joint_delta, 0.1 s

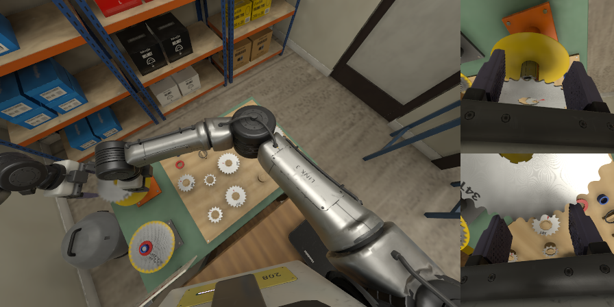R joints 79 -16 -91 80 77 -81 11, 378 256 178, 1 16 -99, 100 -8 0, 69. L joints 104 83 -117 118 94 -72 -62, 391 415 179, -1 -17 -99, 100 -8 0, 70. Torso joints 391. Base. Camera 215 -10 686, 35 -7 -93, -19 -98 0

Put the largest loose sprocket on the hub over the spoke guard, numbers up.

R482489488484482521504499 L478497492492491526490499
